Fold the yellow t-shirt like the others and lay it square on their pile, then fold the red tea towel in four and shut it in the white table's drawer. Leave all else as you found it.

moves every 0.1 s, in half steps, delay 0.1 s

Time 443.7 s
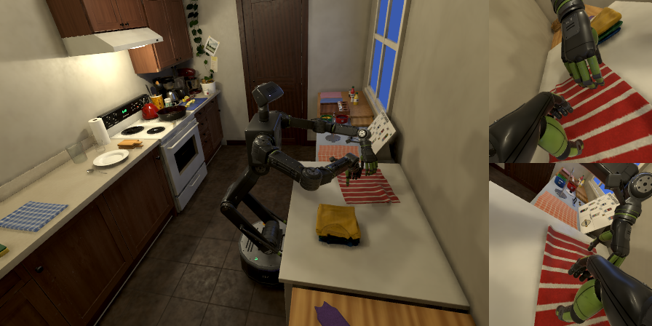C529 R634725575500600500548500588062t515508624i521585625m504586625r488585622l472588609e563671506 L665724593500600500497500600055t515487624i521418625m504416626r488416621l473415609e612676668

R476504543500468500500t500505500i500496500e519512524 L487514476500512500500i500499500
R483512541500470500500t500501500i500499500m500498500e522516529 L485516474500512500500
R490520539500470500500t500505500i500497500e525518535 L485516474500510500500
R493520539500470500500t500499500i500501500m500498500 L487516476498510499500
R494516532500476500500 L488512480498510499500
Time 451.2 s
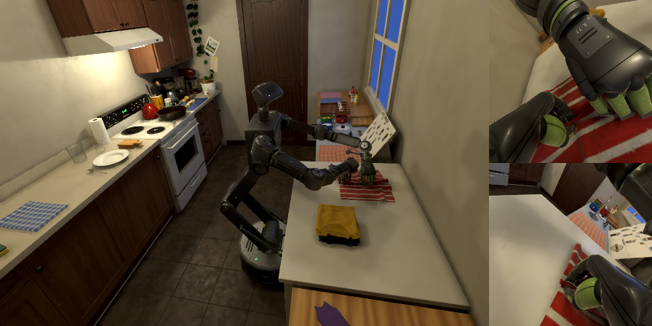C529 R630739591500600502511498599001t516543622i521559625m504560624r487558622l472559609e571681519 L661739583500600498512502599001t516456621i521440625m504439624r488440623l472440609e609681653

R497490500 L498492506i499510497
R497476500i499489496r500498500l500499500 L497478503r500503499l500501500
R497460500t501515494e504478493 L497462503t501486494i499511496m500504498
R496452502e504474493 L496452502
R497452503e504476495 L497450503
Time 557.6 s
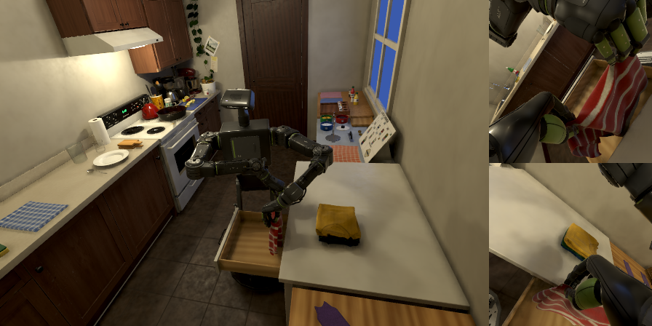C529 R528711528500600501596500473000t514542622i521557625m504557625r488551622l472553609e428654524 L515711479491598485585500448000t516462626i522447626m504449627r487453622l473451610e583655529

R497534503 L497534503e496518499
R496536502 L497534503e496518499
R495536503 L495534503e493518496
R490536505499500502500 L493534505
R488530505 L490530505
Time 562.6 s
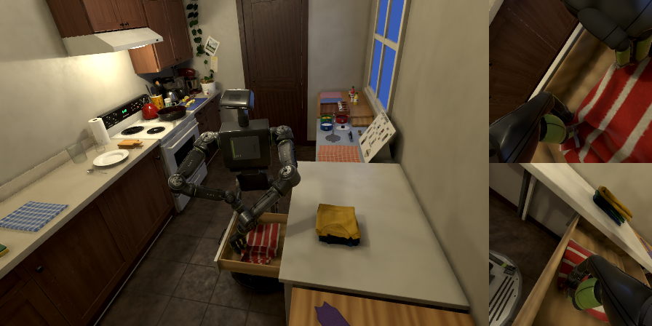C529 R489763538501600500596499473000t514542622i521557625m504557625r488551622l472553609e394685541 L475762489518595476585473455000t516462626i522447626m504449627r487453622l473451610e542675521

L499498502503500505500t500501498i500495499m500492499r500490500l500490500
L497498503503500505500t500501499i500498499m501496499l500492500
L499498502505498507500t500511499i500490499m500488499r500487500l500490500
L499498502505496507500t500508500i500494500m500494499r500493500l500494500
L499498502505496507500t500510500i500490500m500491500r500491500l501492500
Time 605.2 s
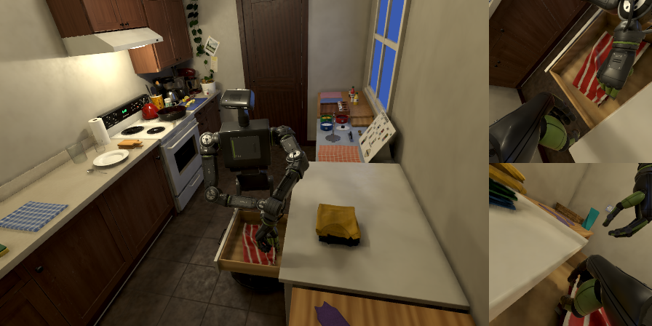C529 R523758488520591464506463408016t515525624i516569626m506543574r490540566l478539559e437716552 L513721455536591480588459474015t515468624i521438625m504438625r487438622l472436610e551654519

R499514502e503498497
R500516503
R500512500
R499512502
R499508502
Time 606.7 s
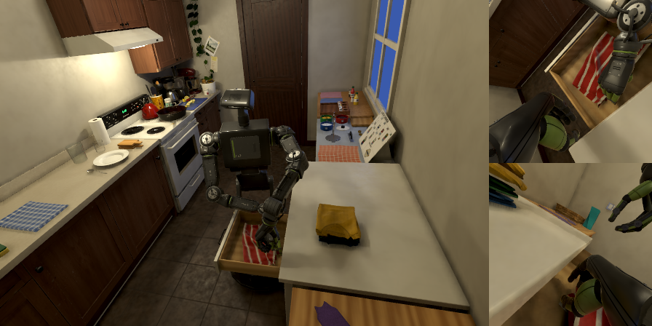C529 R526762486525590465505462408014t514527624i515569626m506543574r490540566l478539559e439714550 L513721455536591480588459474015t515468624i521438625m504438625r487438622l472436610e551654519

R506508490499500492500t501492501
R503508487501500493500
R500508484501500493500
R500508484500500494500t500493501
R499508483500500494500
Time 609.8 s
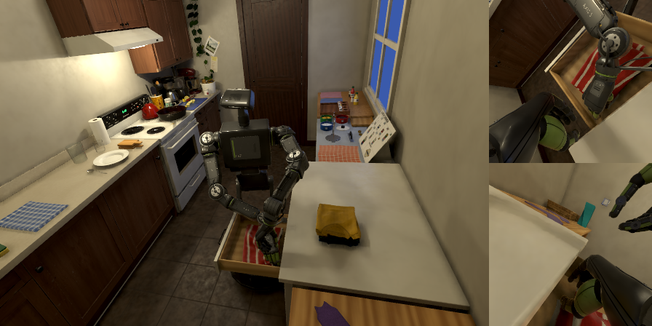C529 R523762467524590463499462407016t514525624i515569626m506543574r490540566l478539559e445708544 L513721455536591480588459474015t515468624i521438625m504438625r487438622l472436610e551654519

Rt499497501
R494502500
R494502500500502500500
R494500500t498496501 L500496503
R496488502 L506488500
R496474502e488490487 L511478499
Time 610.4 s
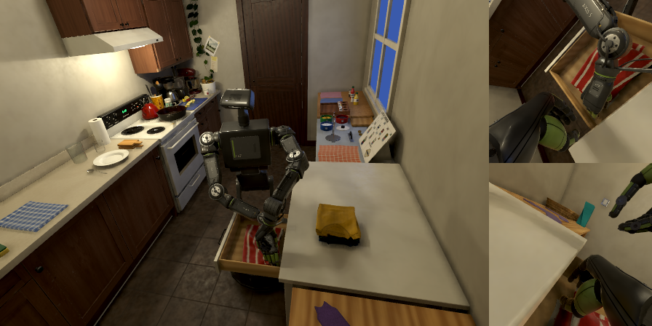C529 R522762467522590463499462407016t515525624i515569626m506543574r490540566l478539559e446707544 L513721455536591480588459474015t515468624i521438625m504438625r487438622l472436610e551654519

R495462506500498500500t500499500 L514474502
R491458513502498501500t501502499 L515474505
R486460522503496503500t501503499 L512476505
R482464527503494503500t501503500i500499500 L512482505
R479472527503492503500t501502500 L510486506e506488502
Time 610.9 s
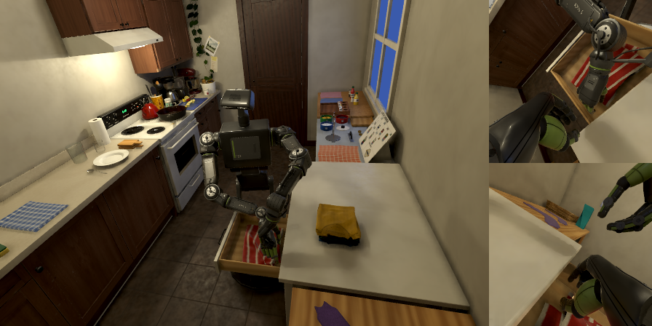C529 R520754469522591464501463407018t514523625i515569626m506543574r490540566l478539559e439706541 L517716455536591480588459474015t515468624i521438625m504438625r487438622l472436610e555651520

R481478528503490503500t501501500i500498500 L509490508
R480480530502484504500t500501500 L509494511
R478480532503480505500t500502499i500497499 L510496513502500501500
R477482533505478504500t500501500i500499500e448478493 L510496516
R477482536505474504500t500501500i500498500 L510498522503500503500
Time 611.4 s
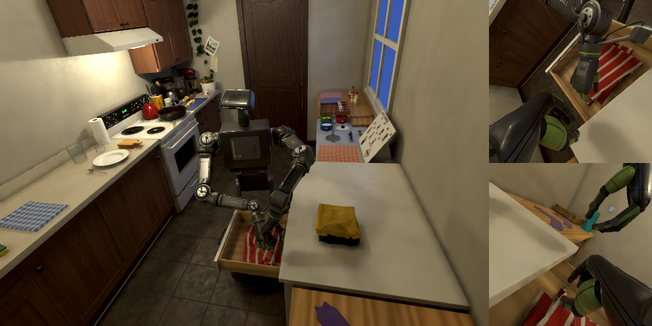C529 R514748477522592469513466407014t515526624i515567626m506543574r490540566l478539559e426704541 L520714456536591480588460474015t515468624i521438625m504438625r487438622l472436610e559649521

R476484537503472505500t501505499i501495499m500501499r500500499 L510498525502500504500
R476486537503472505500t501500500i500499500m500501500r499500500 L511498528502498504500
R476488537503472505500t500501500r499500500 L511496530502498504500
R476488537503470505500t500498500i500501500r500500501 L512496532502500504500
R478492539503472505500t500504499i500495499m500500499r500500499 L510496532502500504500
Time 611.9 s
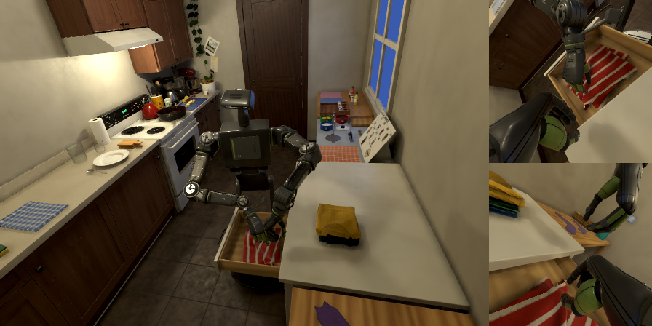C529 R508744487524594477538469413011t516528624i515565625m506544574r490540566l478539559e412698540 L523714463533593482589463474015t515468624i521438625m504438625r487438622l472436610e568647523

R478494539502474504500t500499500i500499500m500499500r501500500e457466498 L508498531505500504500
R475498542502472504500t500504499i500496499r500500499 L508498531505500504500
R472498545502472507500t499500501i499501501m500500501r500500501 L505498531502500504500
R473500550502472507500t500503500i500497499m500501500r500500499 L504500529502498504500
R473502553502470507500t500500501i500501501r500500501 L502502531503498503500
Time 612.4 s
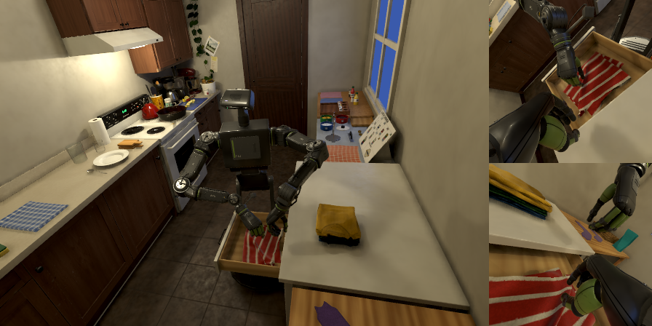C529 R501744498523596485561473426007t515530624i515562625m506543574r490540566l478539559e400690540 L525714471529594484590467473015t515468624i521438625m504438625r487438622l472436610e577646526

R472504555501470508500 L503502534505500504500e518496510
R472506558501470508500i500501500 L500502534503500505500
R473506556501470508500 L500504534502500504500
R476504550499472507500t500501500i500499500m500499500e480462499 L499506536503500503500
R478504544500476506500r500500499e486466498 L497506534505498504500
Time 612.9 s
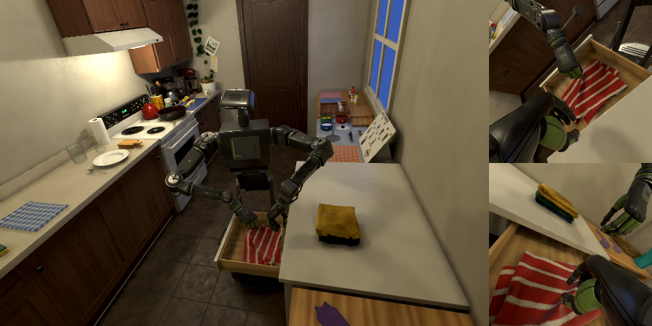C529 R494746513519598491581479446008t515530624i516562625m506544574r490540567l478539559e391682542 L525715479526596486592471472015t515468624i521438625m504438625r487438622l472436610e583646530

R482504537500482506500i500501500e487474500 L496508536503498505500
R487504528499486504500t500501500i500499500e493482499 L494508537503500505500
R493502520499490502500e497486497 L493508539505500504500
R497500510e500492497 L493510539505498504500
Re501498498 L492510540503500505500
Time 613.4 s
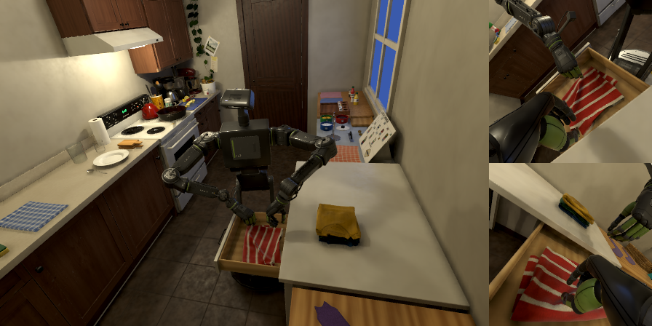C529 R489747522517598492590482460006t515532624i516562625m507543574r490540566l478539559e387676542 L524718489522597490593476472015t515468624i521438625m504438625r487438622l472436610e588647533

L492510540503500505500
L489510541505500504500
L488512542505500504500
L488510539503498505500
L492506525
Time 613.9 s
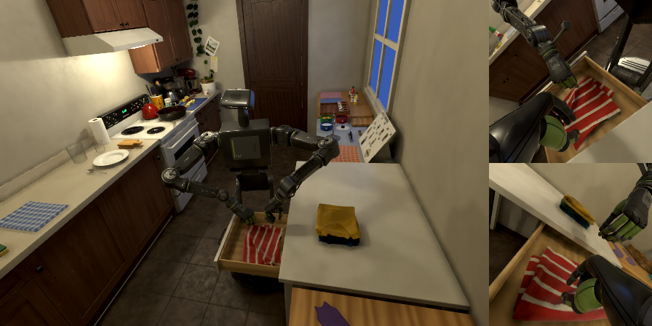C529 R489748522517598492590482460005t515532624i516561625m507543574r490540566l478539559e387676542 L521721500518598494594481472015t515468624i521438625m504438625r487438622l472436610e592649535

L497500510502500501500
hold
hold
hold
hold
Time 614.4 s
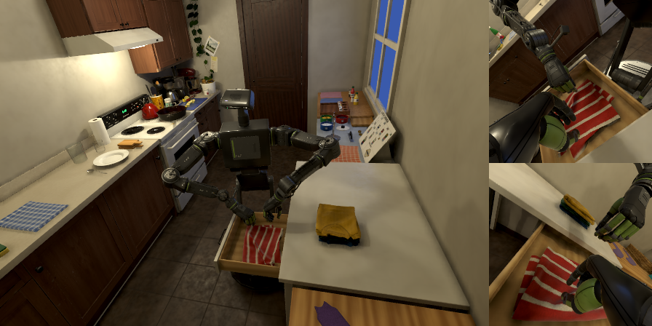C529 R489748522517598493590482460005t515532624i516561625m507543574r490540566l478539559e387676542 L520722503517599495594483472015t515468624i521438625m504438625r487438622l472436610e593650536

Lt504498501i501495501m500499500
Lt527486497i502474501m500488504r500494501l500499500
Lt545469485i504445492m499456504r499479503l496489500
Lt546453468i505433479m500428491r496441494l491471496
Lt522446457i504447474m501431480r496430481l488456487
Lt499454461i502471479m501450472r497441472l491455477
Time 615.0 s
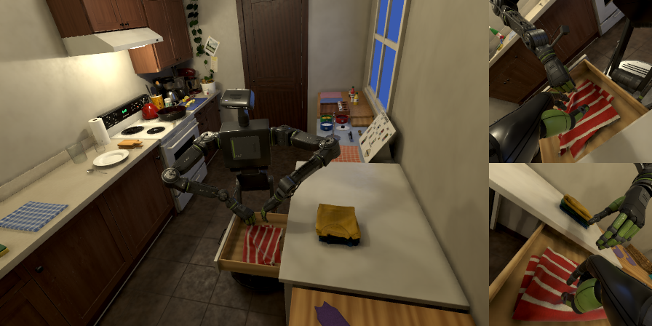C529 R489748522517598493590482460005t515532624i516561625m507543574r490540566l478539559e387676542 L520722503517599495594483472038t565433605i525377615m503383627r485399624l467417609e593650536

Lt492474477i501488489r499474481l494470480
Lt495492493i499499499m500491491l498488489
Lt499507506i493522518m499520514r500507506l499498498
Lt494522513i490555529m499569521r502545519l502517512
Lt482535513i492581522m501600490r505588501l511559512
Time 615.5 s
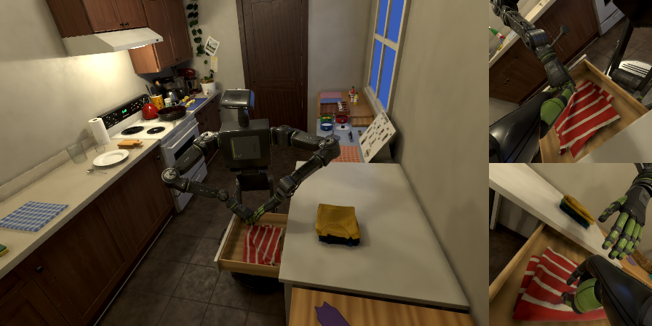C529 R489748522517598493590482460005t515532624i516561625m507543574r490540566l478539559e387676542 L520722503517599495594483472023t560402579i523370610m504359613r483363604l459381588e593650536

Lt469543503i497570508m503584460r507590464l518578483
Lt469537494i500540498m503542455r506556451l515561460
Lt478525493i501514497l510524462
Lt491510495m500503492l504503484
Lt496504498i500504499m500500494r500500494l501500495
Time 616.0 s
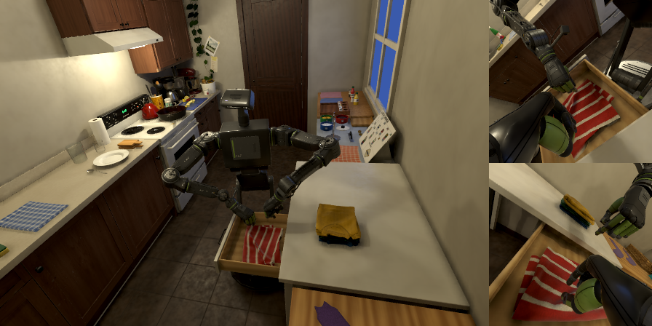C529 R489748522517598492590482460005t515532624i516561625m507543574r490540566l478539559e387676542 L520722503517599495594483472000t524453582i517448625m506456579r490460571l477461563e593650536

R499500504502500504500 L498504514500500503500t498502499i500504499r500500495l500500497
R498504512503500508500 L496514539502498507500t498502499i500504499
R497506519505498510500 L494520553503498508500i500502500e518508516
R497508519505498510500 L493522554502498510500
R496508517504498511500 L493524552502496510500
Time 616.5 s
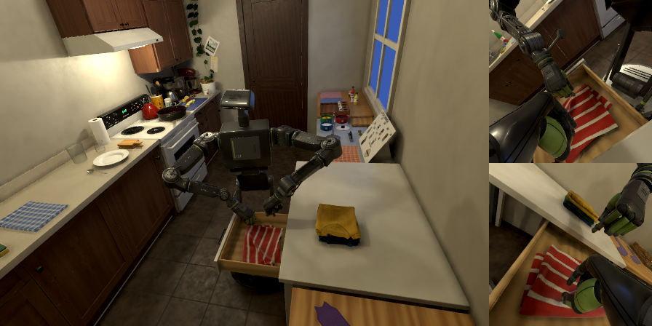C529 R488749524511599495591488461005t515532624i516561625m507543574r490540566l478539559e389674540 L519726511512599497595488473000t521456580i517453624m506456574r490460566l477461560e596651538

R498506514502498510500 L493526549503496508500
R501508514503500508500 L495530543502498507500
R501510514503500508500 L494532537502498507500
R501508511503498508500 L494532535501500508500
R502506510503498508500 L495532530501500508500
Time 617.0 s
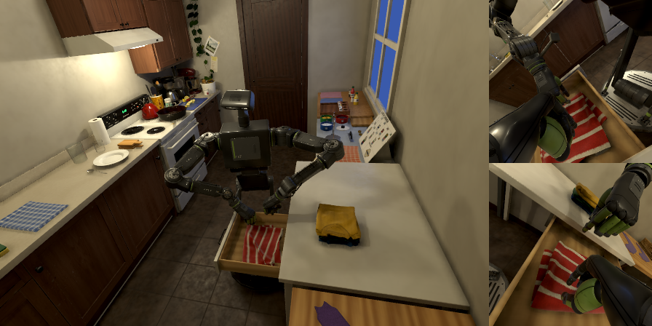C529 R488752528502600498592497461005t515532624i516561625m507543574r490540566l478539559e392674538 L517734522504600499597496475000t521456580i517454624m506456574r490460566l477461560e600656542

R503506508503500505500 L495534527502498507500e502520504
R503508508503500505500 L494536526502498507500e499520502
R502508507502498507500 L493538523502498507500e499522502
R501508508502498507500 L496542523
R503504508503500505500 L496540520500500506500
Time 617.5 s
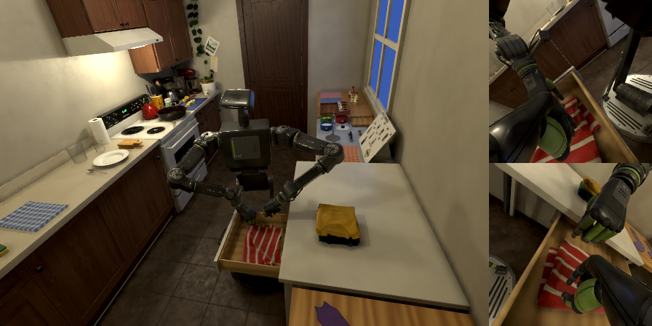C529 R488754530496600501593504462005t515532624i516561625m507543574r490540566l478539559e397673535 L516745529498600501597502476000t521456580i517454624m506456574r490460566l477461560e601662544

R505506507503500505500 L496542517500500506500
R505506504502500504500 L495544515500498506500
R505506504502498504500 L495546512
R505504504502498504500 L498536509500500503500
hold
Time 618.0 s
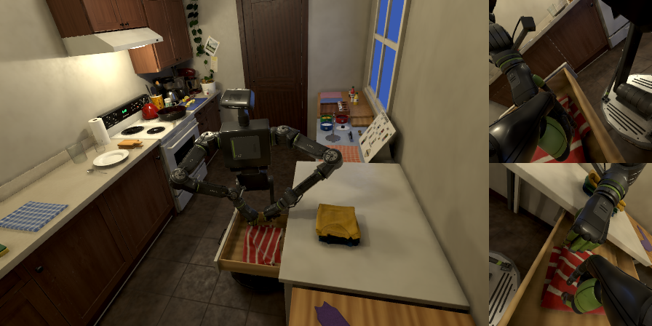C529 R490756531491600504593510463005t515532624i516561625m507543574r490540566l478539559e401673533 L515757533494600501597506477000t521456580i517454624m506456574r490460566l477461560e600670544

L499500502
hold
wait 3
L497498500
hold
hold
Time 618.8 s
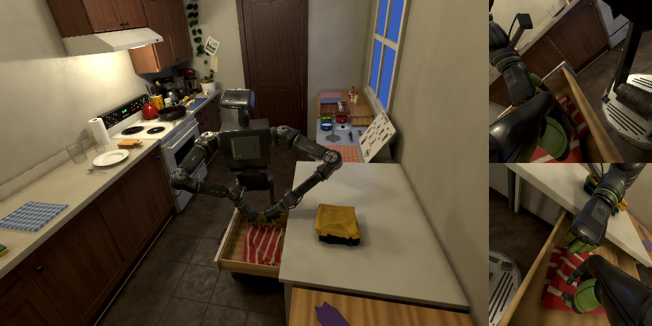C529 R490756531490599504593510464005t515532624i516561625m507543574r490540566l478539559e402673533 L515759532493600501597507476000t521456580i517454624m506456574r490460566l477461560e600672545

hold
R500504503 L496506505
R503510503 L492514509
R504512501 L494516510e491506492
R504512501 L496514507
R502512501 L497512503
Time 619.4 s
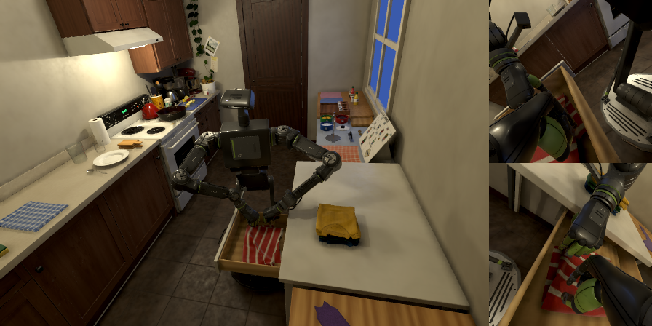C529 R490758531491599504593510463005t515532624i516561625m507543574r490540566l478539559e402674533 L514761534493600502597507476000t521456580i517454624m506456574r490460566l477461560e598673543

R502512501 L497512503
R502512501 L499510502
R502512501 L499508502
R502510501 L499508502
R499510502 L499508502
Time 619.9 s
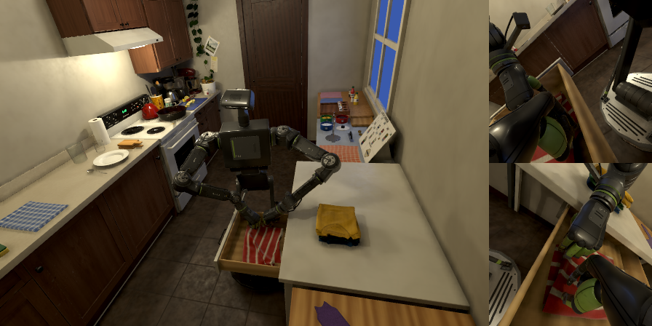C529 R491762531491599504593510464005t515532624i516561625m507543574r490540566l478539559e404677533 L513765534493600501597507476000t521456580i517454624m506456574r490460566l477461560e597675543

R499506502
hold
hold
R499500502 L499502502i500498501
R499504502 L499504502i500497501
R499504502 L500508500
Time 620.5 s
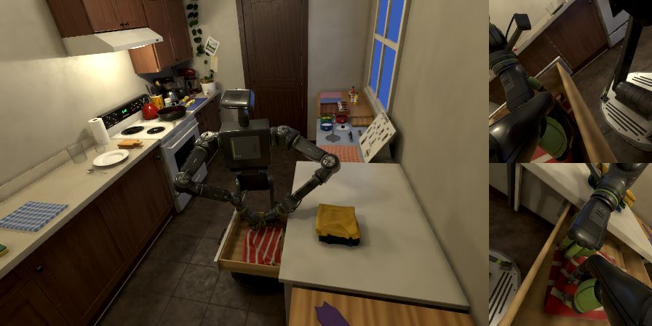C529 R492764531491599504593510463005t515532624i516561625m507543574r490540566l478539559e404678533 L513766534493600501597507476000t521456580i518454624m506456574r490460566l477461560e597676543

R499504502 L502510501i499496501
hold
Li499495502
Ri500501500 Li499497501
Li499496501
Ri499502500 Li499494502
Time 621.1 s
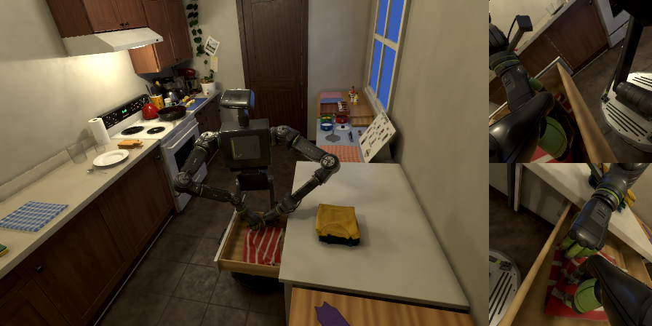C529 R492765531491600503593510464005t515532624i516561625m507543574r490540566l478539559e404679533 L513766534493600502597507476000t521456580i518454624m506456574r490460566l477461560e597676543

R492502503
R486502507500500503500 Li499494502
R484502507502500504500
R482502509 L502510501
R481502507502502504500 Li499494502
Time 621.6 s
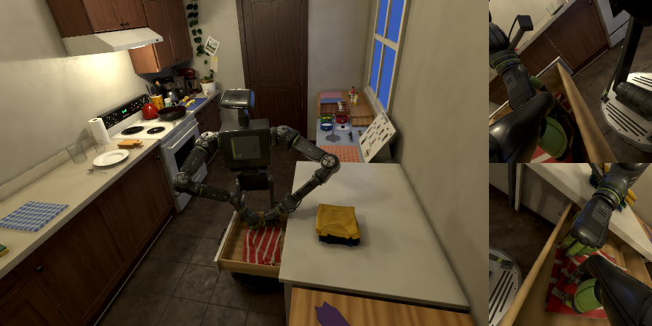C529 R490764532490599504593511464006t515532624i515563625m507543574r490540566l478539559e403679534 L513766534493600502597507476000t521456580i518454624m506456574r490460566l477461560e597676543

R481502507i500499501
R481502507502500504500
R481504507502500504500i500498500 Li499496501
R481504507502500504500i500496499 Li499497501
R479504509502500504500 Li499498501
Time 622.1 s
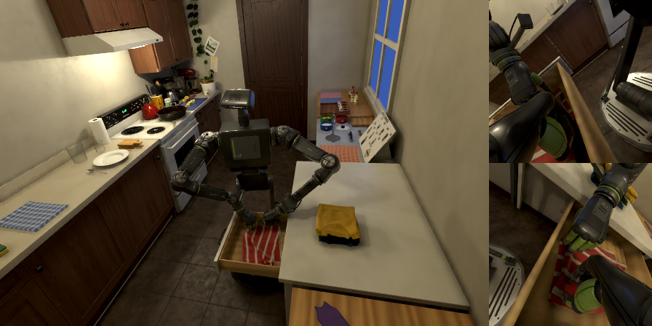C529 R486764533488599505592513464006t515532624i515564627m507543574r490540566l478539559e400678534 L513766534493600502597507476000t521456580i517453624m506456574r490460566l477461560e597676543

R481504507502500504500 Li500499500
R481504507502502504500i500497499e496490499 Li500501500
R481502507502502504500e496488499
R481502507502500504500e493494502 Li500502499
Li500503499
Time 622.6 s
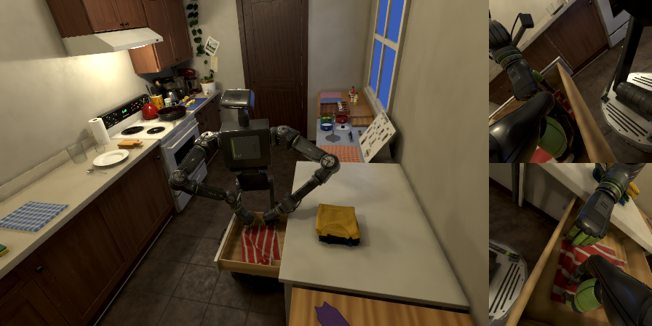C529 R482764535486599506592515463005t515532624i515561625m507543574r490540566l478539559e398676535 L513766534493600502597507476000t521456580i518455623m506456574r490460566l477461560e597676543

hold
Li501503499
Li501503498
Li501504498
R497498503i500499500 L506504502i500503498
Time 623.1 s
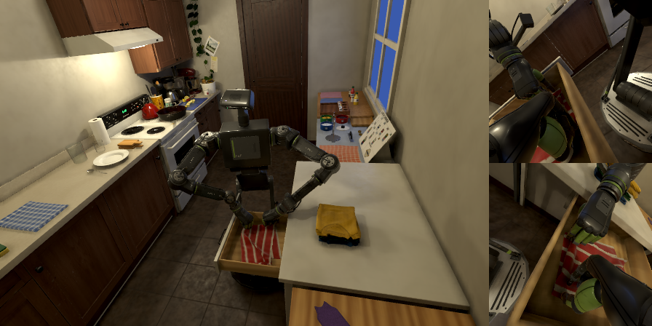C529 R481764535485599506592516464005t515532624i515561625m507543574r490540566l478539559e398675535 L513766534493600501597507476000t521456580i518456623m506456574r490460566l477461560e597677543

R497484503 L506486505i500504498
R500470500 L505466507
R503464500i500501500 L500452503i499498502e512470502
R502464501 L499452502i499493504e507468498
R501464498498500499500 L500452497500500497500i499493503e504466495
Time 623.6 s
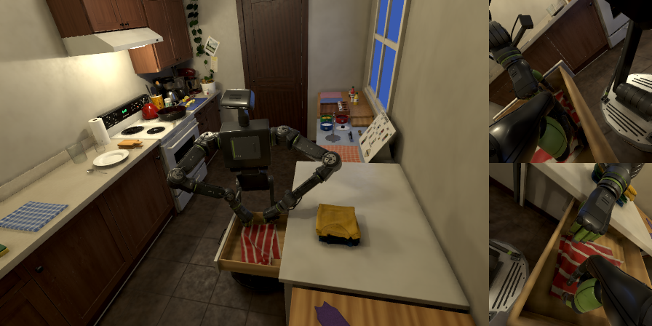C529 R480760535484599506592517464005t515532624i516560625m507543574r490540566l478539559e397672535 L514760534493600501597507476000t521456580i519459621m506456574r490460566l477461560e599673544

R501466493497500495500 L501452490498500493500
R502466486497500492500 L501452480498500487500
R500468482496500489500 L501454474497500485500
R500474479496500489500 L500460469496500486500i499498501
R500482479496500489500 L500466466496500486500
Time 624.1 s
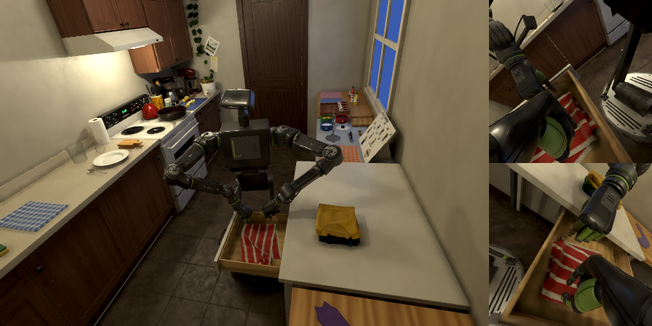C529 R481751532490599504592511463005t515532624i516561625m507543574r490540566l478539559e393667536 L514748530501600500597499477000t521456580i518455624m506456574r490460566l477461560e599662541

R500490476497500492500 L500474463496500486500
R498494475497500492500 L498478459498500487500
R496496471497502492500 L498480456496502489500e473480477
R496496468497502492500 L497482451496502489500e468478476
R497496466495502493500 L497484445496500489500
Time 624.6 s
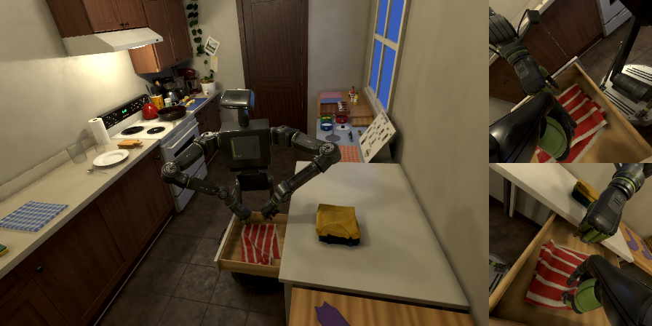C529 R481748524498600501593502463005t515532624i516561625m507543574r490540566l478539559e390665537 L515741519513599497596487476000t521456580i517454624m506456574r490460566l477461560e593656536

R496496465495502493500 L497484439495500488500
R495496459497502492500e503488497 L496484434495502488500
R495496456497504492500e504486495 L494486430496502489500
R494496455497504492500 L494490427496502489500
R493496452497504492500 L495490422493502489500
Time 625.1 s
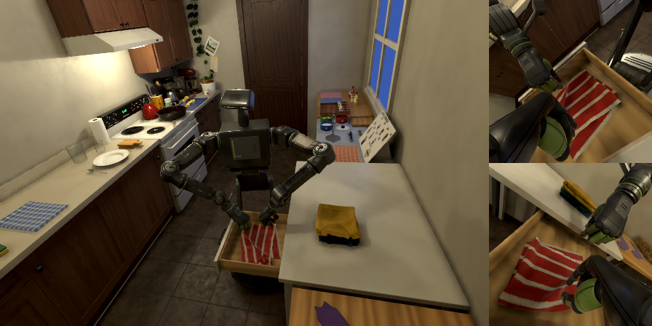C529 R481748513505600498592494461005t515532624i516561625m507543574r490540566l478539559e390663537 L514737501523597493594476476000t521456580i517454624m506456574r490460566l477461560e584653530

R493496449495504493500 L495492417493504489500e444500473
R492498448495504493500 L493494413493504489500
R491498445495504493500 L491494408493502489500
R493498449497504495500 L492496417495502490500
R498496472 L495498454
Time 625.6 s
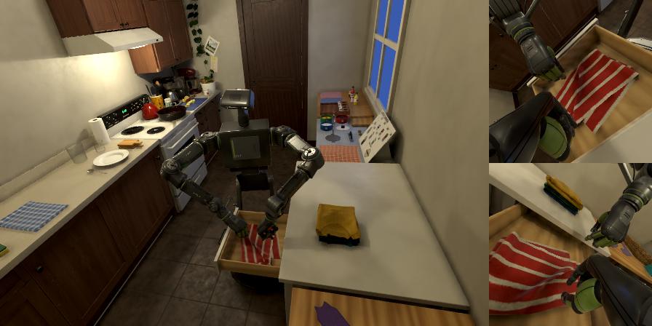C529 R479748499511599494590487458005t515532624i516561625m507543574r490540566l478539559e393659535 L513735477533594488590465475000t521456580i517454624m506456574r490460566l477461560e568655523

R500496494
hold
L502496504
hold
hold
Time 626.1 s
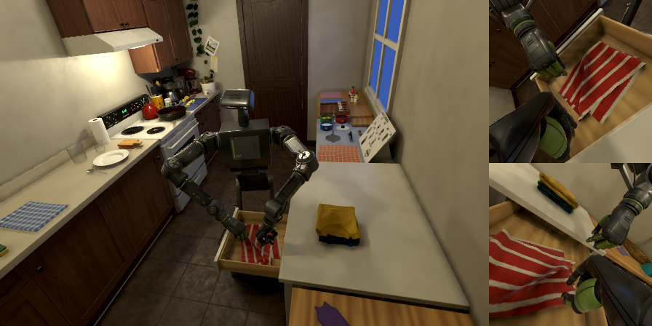C529 R478747495513599493589486457005t515532624i516561625m507543574r490540566l478539559e396656533 L512735471535593487589463475000t521456580i517454624m506456574r490460566l477461560e563657521

L503500500
R502500504
hold
hold
hold
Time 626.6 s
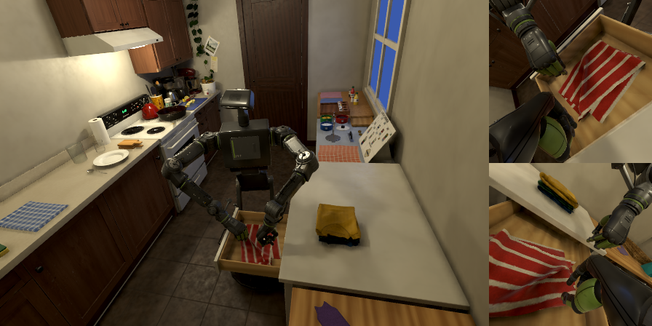C529 R479748495513599494589486457005t515532624i516561625m507543574r490540566l478539559e396656533 L513735471535593487589463475000t521456580i517454624m506456574r490460566l477461560e563657521

hold
Re500504500
Re489516507
Re488524508
R500498503e484534513
R500500503e481540516
